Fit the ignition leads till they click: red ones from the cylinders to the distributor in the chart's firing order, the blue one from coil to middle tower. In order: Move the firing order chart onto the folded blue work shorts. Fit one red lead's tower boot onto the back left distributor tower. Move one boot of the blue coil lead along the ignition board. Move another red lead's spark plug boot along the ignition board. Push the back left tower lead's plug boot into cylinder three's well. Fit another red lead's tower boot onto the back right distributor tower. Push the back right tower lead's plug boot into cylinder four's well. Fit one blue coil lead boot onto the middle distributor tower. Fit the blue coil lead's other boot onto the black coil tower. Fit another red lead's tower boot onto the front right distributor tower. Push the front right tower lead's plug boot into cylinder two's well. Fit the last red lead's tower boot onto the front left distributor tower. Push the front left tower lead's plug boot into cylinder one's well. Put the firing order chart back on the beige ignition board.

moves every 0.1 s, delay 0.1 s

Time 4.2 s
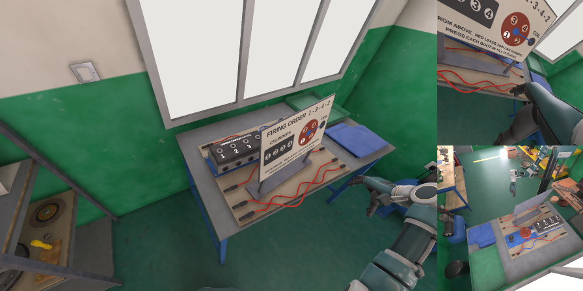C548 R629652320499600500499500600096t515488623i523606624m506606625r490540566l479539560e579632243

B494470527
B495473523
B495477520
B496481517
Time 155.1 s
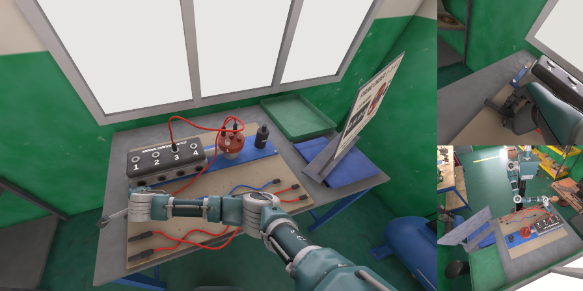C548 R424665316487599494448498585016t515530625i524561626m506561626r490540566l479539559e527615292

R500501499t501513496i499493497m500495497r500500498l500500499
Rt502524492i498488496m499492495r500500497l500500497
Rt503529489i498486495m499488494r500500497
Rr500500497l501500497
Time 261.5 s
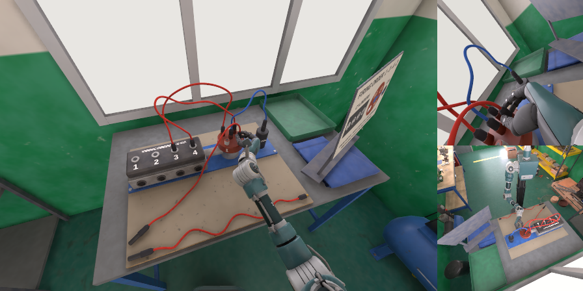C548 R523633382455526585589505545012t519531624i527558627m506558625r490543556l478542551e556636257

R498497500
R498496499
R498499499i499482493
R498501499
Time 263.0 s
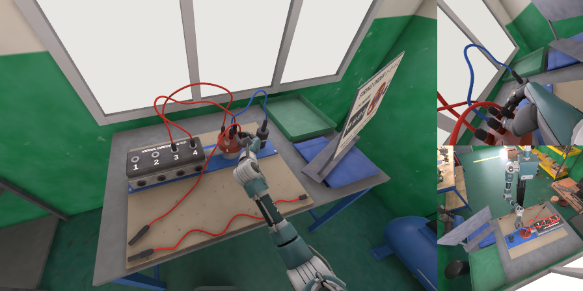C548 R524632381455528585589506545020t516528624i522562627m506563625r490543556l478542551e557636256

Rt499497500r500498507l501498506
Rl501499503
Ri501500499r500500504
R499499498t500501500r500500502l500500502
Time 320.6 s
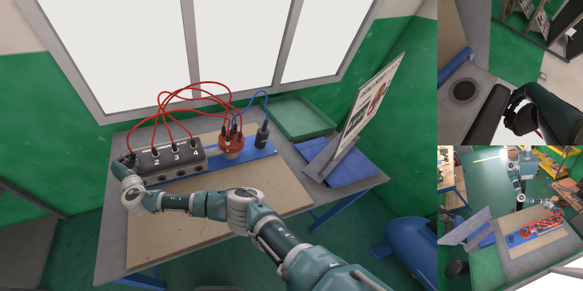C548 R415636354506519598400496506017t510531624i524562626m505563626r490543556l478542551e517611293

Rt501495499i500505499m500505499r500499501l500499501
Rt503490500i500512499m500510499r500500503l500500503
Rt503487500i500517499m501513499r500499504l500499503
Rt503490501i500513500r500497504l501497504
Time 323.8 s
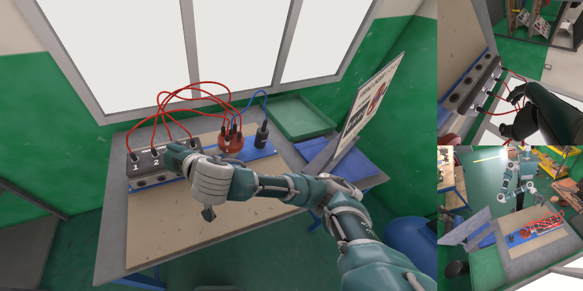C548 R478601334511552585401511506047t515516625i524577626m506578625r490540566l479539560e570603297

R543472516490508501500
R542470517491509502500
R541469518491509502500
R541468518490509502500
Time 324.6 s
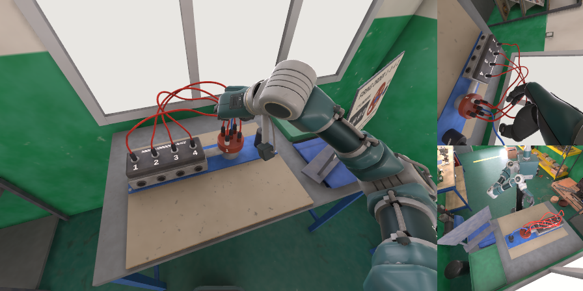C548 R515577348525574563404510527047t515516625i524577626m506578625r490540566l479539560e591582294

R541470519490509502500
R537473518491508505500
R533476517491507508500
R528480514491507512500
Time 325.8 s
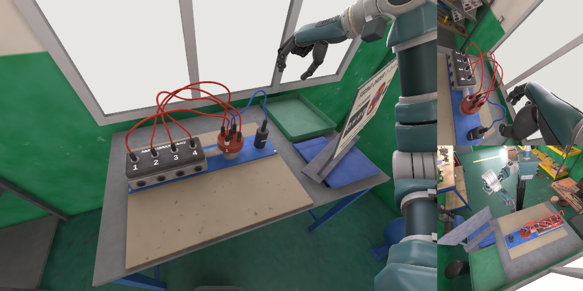C548 R552553366490597523418479553047t515516625i524577626m506578625r490540566l479539560e597570292

R523488513491506516500
R523487513492506516500
R523487513492506515500
R522489512492505515500
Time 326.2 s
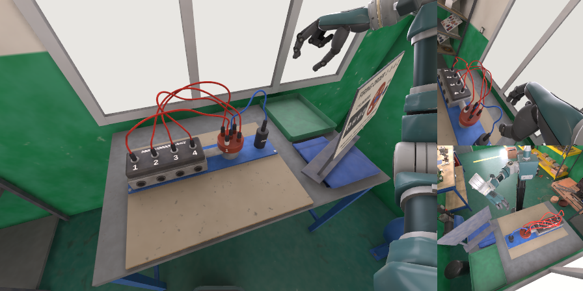C548 R561548372468594512429468563047t515516625i524577626m506578625r490540566l479539560e596567294

R520490510493505514500
R515492507495504510500
R509494504496503506500
R503497501498501503500
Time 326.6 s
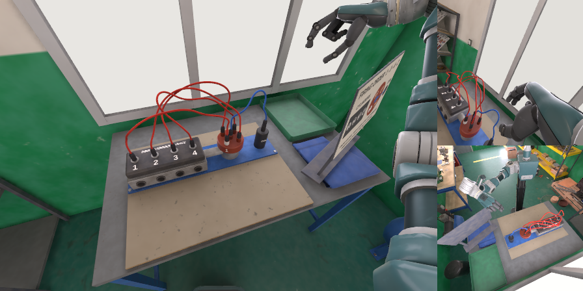C548 R569544376453588506439463570047t515516625i524577626m506578625r490540566l479539560e594562296

R499499499
hold
hold
hold
hold
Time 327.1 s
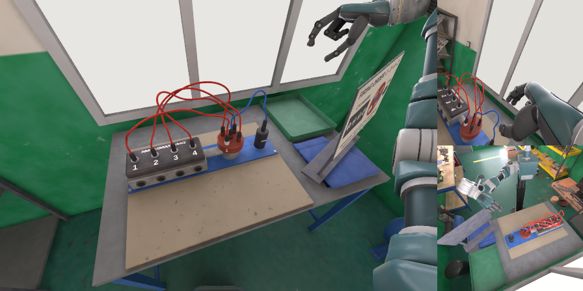C548 R569544377451587505440463571047t515516625i524577626m506578625r490540566l479539560e594561296

hold
R497500498
hold
R498499498
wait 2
B500498500
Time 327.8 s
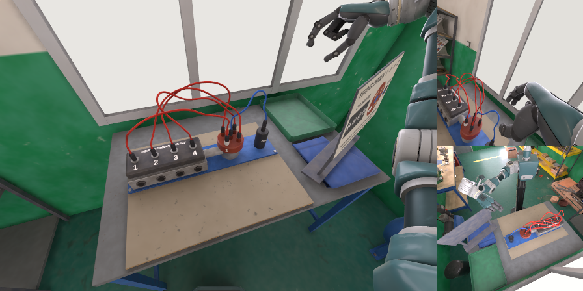C548 R569544376451587505440463571047t515516625i524577626m506578625r490540566l479539560e594562296

B501493500
B503486500
B505478500
B507471500
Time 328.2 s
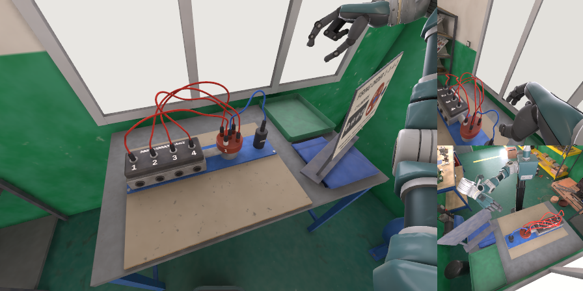C548 R569544377451587505440463571047t515516625i524577626m506578625r490540566l479539560e595562296

B508464500
B509459500
B510456500
B510454500
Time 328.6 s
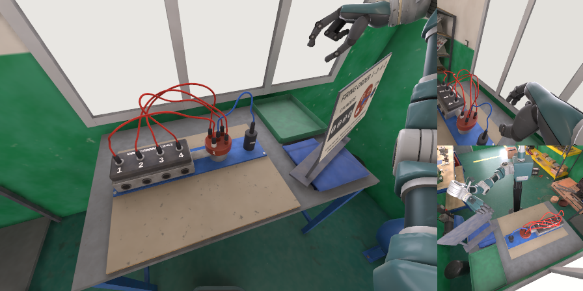C548 R570544377451587505440463571047t515516625i524577626m506578625r490540566l479539560e594561296

B510452500
B511451500
B511452500
B510455500
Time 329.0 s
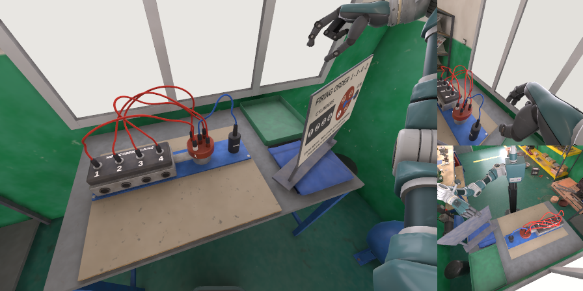C548 R569544376451587505440463571047t515516625i524577626m506578625r490540566l479539560e594562296

B509459500
B508463500
B507469500
B505475500
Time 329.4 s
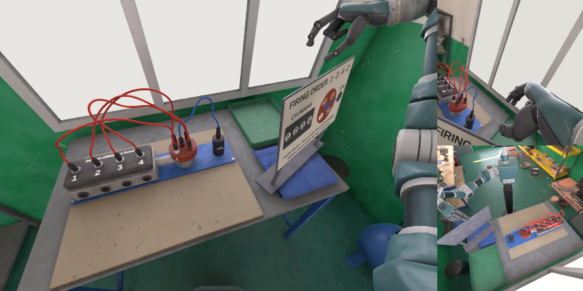C548 R568544376451587505440463571047t515516625i524577626m506578625r490540566l479539560e593562296

B504482499
B502489500
hold
hold
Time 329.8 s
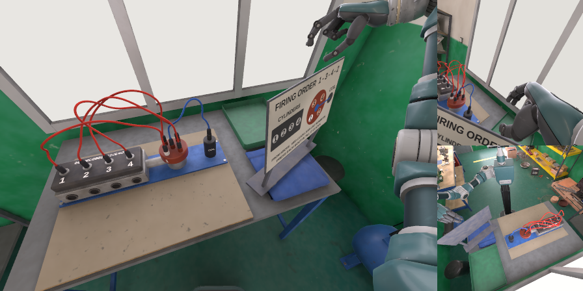C548 R568544376451587505440463571047t515516625i524577626m506578625r490540566l479539560e593562296

hold
hold
hold
hold
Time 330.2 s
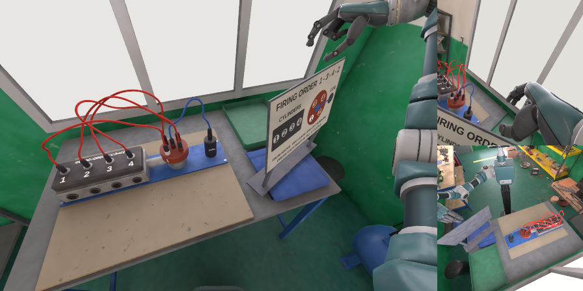C548 R569544376451587505440463571047t515516625i524577626m506578625r490540566l479539560e594562296

hold
hold
R499508497
R501516496
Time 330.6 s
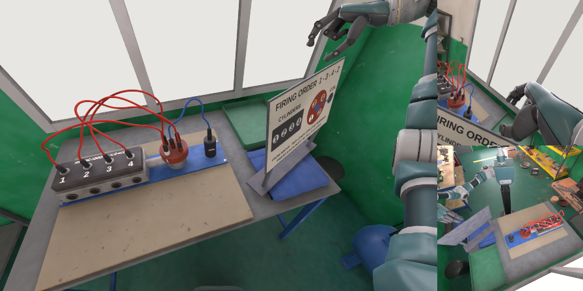C548 R569544376451587505440463571047t515516625i524577626m506578625r490540566l479539560e594562296

R503522496
R503522496
R502522496
R502521496
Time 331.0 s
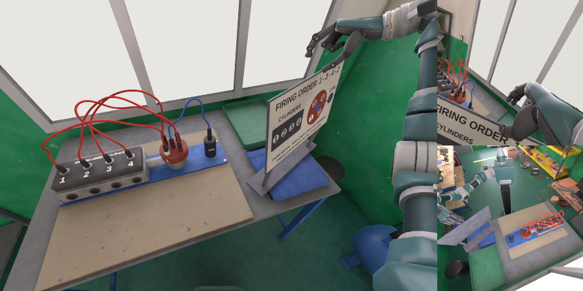C548 R570552376451587505441463571047t515516625i524577626m506578625r490540566l479539560e596568294

R502522496
R503522497
R502520497
R502517496
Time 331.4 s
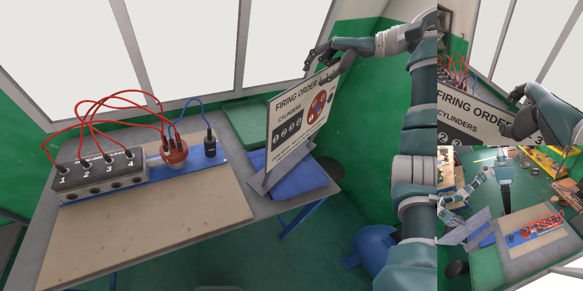C548 R572562375451587505440463571047t515516625i524577626m506578625r490540566l479539560e598574290

R500510497
R499503498
hold
hold
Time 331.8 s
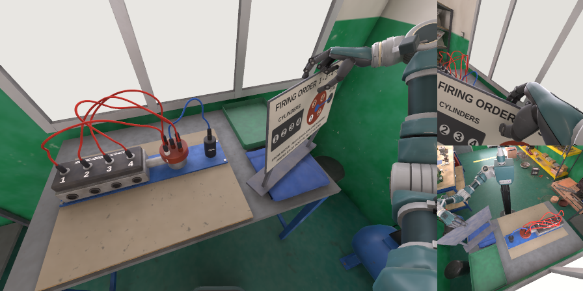C548 R573566374451587505441462571047t515516625i524577626m506578625r490540566l479539560e599577289

Rt500505500i500494500m500495501
hold
Rt500505500i500494500m500495500
Rt500505500i500494500m500494500
Rt500505500i500494500m500494500
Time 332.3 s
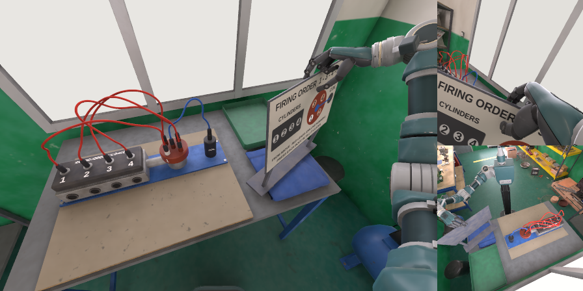C548 R573566374451587506440462571036t515521625i524571626m506573626r490540566l479539560e599577289

Rt500505500i500493500m500494500
Rt500505500i500493500m500494500
Rt500505500i500493500m500494500
Rt500506500i500493500m500494500
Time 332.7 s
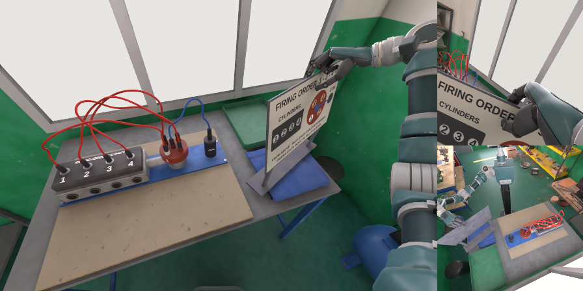C548 R573566374451587506440462571022t515527625i524563626m506565626r490540566l479539560e599577289

Rt500506499i500499499m500494499
Rt500506500m500494500
Rt500505500m500494500
Rt500504500i500499500m500495500
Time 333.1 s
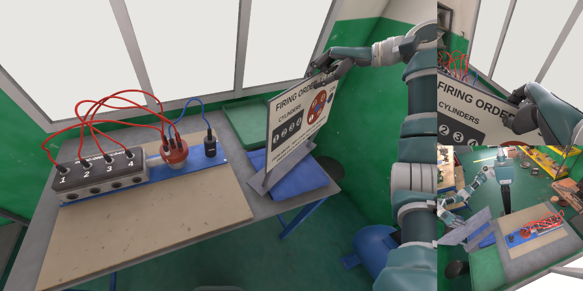C548 R573566374451587506441462571012t515533624i524561626m506558625r490540566l479539560e599577289

Rt500505500m500499499
Rt500505500i500499500
Rt500503500
Rt501510496i499493498m499492497r500500499l500501499
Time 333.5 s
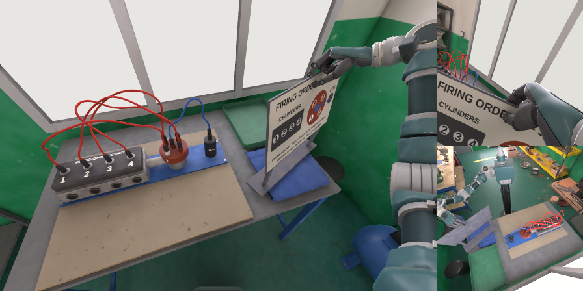C548 R573566374451587506441462571006t515538625i524562626m506557626r490540566l479539560e599577289

Rt502521491i498487496m499486494r500500497l500500497
Rt504529485i497483493m499483491
Ri497485494m499485492r500500497l501500497
R501498496m500485492r500500497l501501497
R505492491t503528486
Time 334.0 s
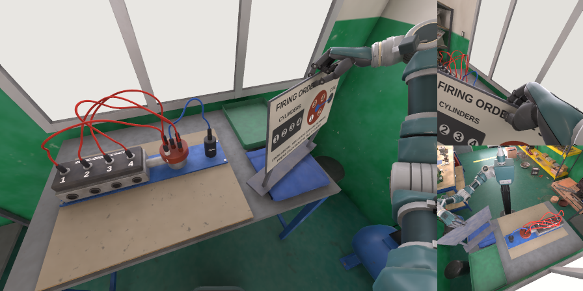C548 R573566374451587505440463571001t515540624i524559625m503554625r490541563l479539557e599577289

R508486487m503485492r500500497l500500498
R508481484t503525488i498488495m504487492r500500497l500500498
R504478482t503528486i498487495m502486491l500500498
R499476480m500486492r500501497l500501498
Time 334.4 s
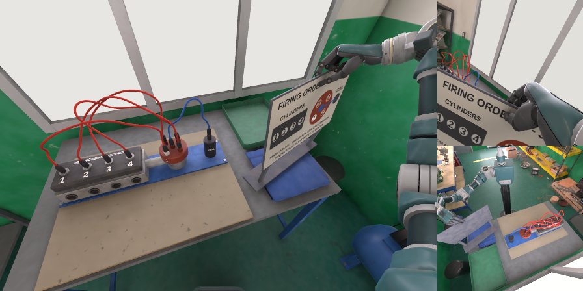C548 R576563370451587504440463571000t516540624i523558625m505553625r490541559l479540554e600576286

R489480480500501500500t501528486
R476485479500502500500m497488493l500501499
R465491479500503500500r499501499l500501499e507511486
R458493480500504501500
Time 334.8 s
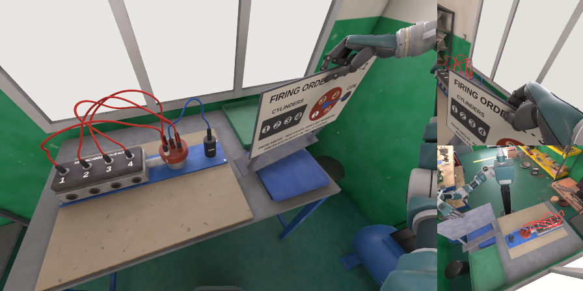C548 R570556361452587506442463572000t516540624i522558625m504551624r490542557l479541551e604578281

R455495481500503501500
R455495482501503501500
R455496483501503501500t499528486i499486494m503489493r500501499
R455496482501503501500
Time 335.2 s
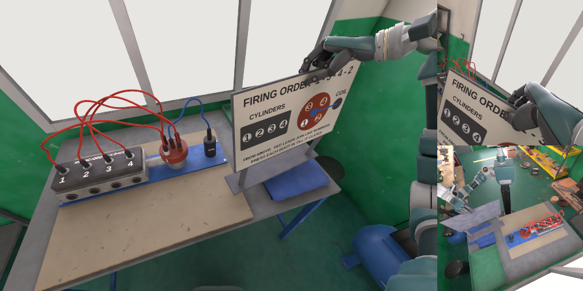C548 R554555355452587508445463575000t516540624i522558625m502551624r490542556l478541551e605581279

R456496482500503500500
R456495482500503500500t497528486i498488496m496488494
R456495482501503501500
R455496481501503501500i497490496m498487493
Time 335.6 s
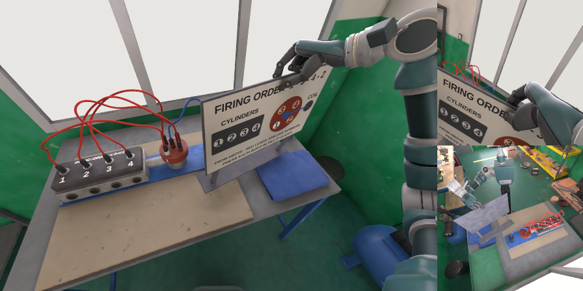C548 R536555348453588510449464578000t516540624i524556624m507553625r490543556l478541551e603582281

R456496481500504500500t501528486i497489495m502484490
R456495482500504500500
R456496482500503501500
R455496482501503501500
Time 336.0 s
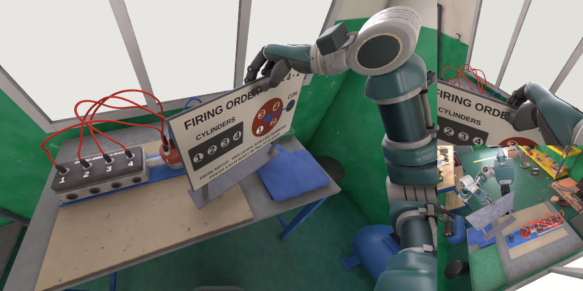C548 R517554342453588512453464580000t513541623i523557625m504554626r490543556l478541551e599582287

R455497481501503501500
R455497481501503501500
R456497481
R456497481
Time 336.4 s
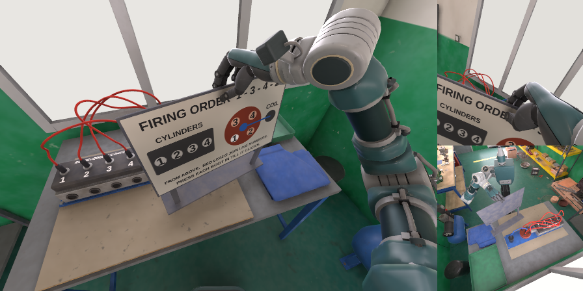C548 R499554335453587515457463582000t513541623i523557625m504554626r490543556l478541551e589580296

R457498481
R457498481500501500500
R456498481
R456498481
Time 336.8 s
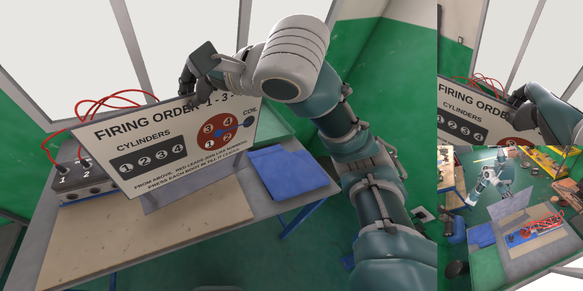C548 R481554327453587515458463583000t513541623i523557625m504554626r490543556l478541551e576577305

R456499481501501500500t502527487
R456499481
R456498481e462483511
R456498481e471469509
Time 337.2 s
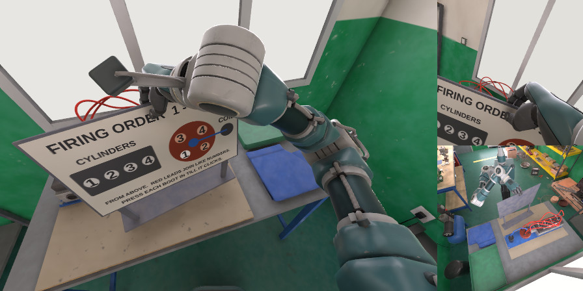C548 R463555320454587516459463583000t513541623i523557625m504554626r490543556l478541551e558572313

R457499481e474463507
R458499481500501501500
R461501482
R468506485
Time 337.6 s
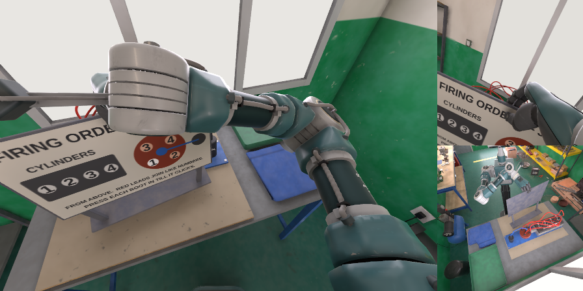C548 R445555313454587516460463584000t514541623i523557625m504554626r490543556l478541551e544560316

R478510490
R489513494
R496514496
R499514498e502507499
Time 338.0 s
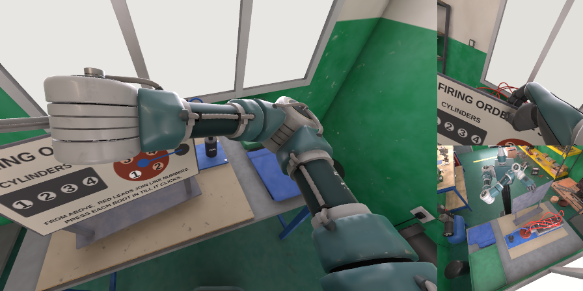C548 R435560309454587516460463584000t514541623i523557625m504554626r490543556l478541551e535561316

R500510498501500500500e504504500
hold
hold
R501497498
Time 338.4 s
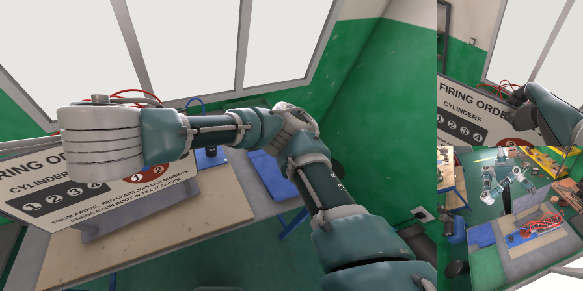C548 R434565309454587517460463584000t514541623i523557625m504554626r490543556l478541551e535564316

hold
hold
R501498493
R502499487t501526487i498488495m501483489
